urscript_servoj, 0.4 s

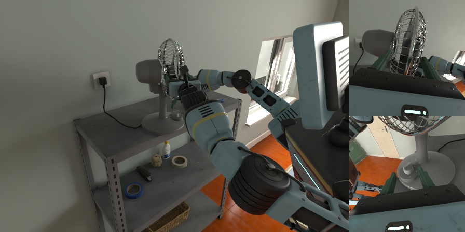R joints -28 132 7 50 -146 -96 71, 557 -456 565, 23 92 -31, 97 -24 -1, 56. L joints 130 -11 -85 57 -58 3 -19, 560 -307 764, 33 -93 14, -94 -33 -1, 80. Torso joints 439. Camera 512 494 995, 6 -89 -45, -100 -8 1
servoj([-0.4967, 2.2966, 0.1194, 0.8665, -2.5551, -1.6815, 1.2385]) # right
rq_move(125) # right
servoj([2.2699, -0.1929, -1.4842, 0.9883, -1.0147, 0.0486, -0.3305]) # left
rq_move(69) # left
set_torso([0.439])

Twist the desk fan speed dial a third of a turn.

servoj([-0.5095, 2.3130, 0.1277, 0.8839, -2.5461, -1.6614, 1.2274]) # right
rq_move(132) # right
servoj([2.2870, -0.1930, -1.5147, 0.9872, -1.0043, 0.0280, -0.3101]) # left
rq_move(83) # left
